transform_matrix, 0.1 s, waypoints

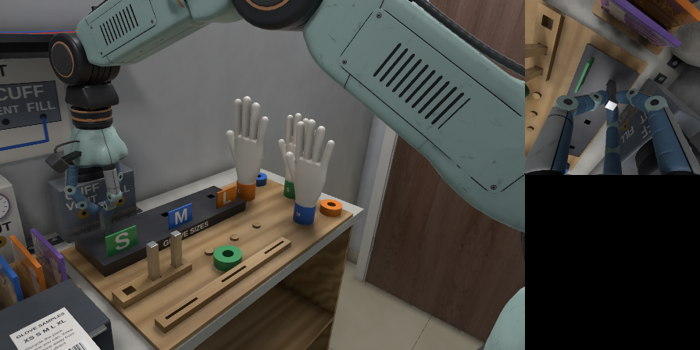R 617 58 98, 0 1 -100, 99 -12 0, 12, tips 0 -15 145, 12 7 145, -12 7 145. Camera 83 372 424, 50 -77 -40, -82 -57 7
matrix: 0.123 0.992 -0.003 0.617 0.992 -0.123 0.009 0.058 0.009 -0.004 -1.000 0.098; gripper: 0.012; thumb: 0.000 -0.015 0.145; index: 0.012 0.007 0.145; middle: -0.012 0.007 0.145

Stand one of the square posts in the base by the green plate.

matrix: 0.123 0.992 -0.003 0.617 0.992 -0.123 0.009 0.058 0.009 -0.004 -1.000 0.092; gripper: 0.000; thumb: 0.000 -0.006 0.141; index: 0.001 0.001 0.139; middle: -0.001 0.001 0.139
